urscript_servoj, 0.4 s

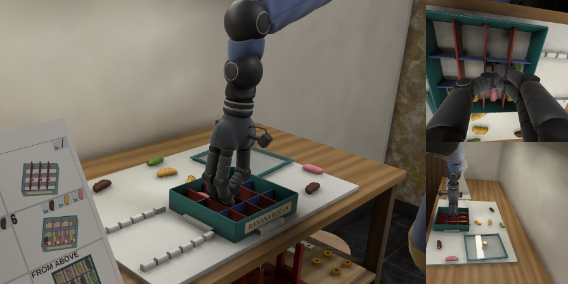R joints 96 28 -112 118 -65 -5 87, 616 -37 55, 0 10 -100, -2 99 10, 0, tips 0 -4 175, 15 3 178, -15 3 177. Torso joints 666. Base. Camera -30 718 533, 63 -69 -34, -72 -69 5
servoj([1.6724, 0.4930, -1.9570, 2.0669, -1.1335, -0.0804, 1.5156])
rq_move(255)
set_thumb([0.000, -0.004, 0.175])
set_index([0.015, 0.003, 0.178])
set_middle([-0.015, 0.003, 0.177])
set_torso([0.666])
set_base([0.000, 0.000, 0.0000])

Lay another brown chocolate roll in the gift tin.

servoj([1.6697, 0.4930, -1.9586, 2.0661, -1.1322, -0.0824, 1.5145])
set_thumb([0.000, 0.007, 0.169])
set_index([0.015, -0.007, 0.173])
set_middle([-0.015, -0.007, 0.173])
set_base([0.000, 0.000, 0.0002])
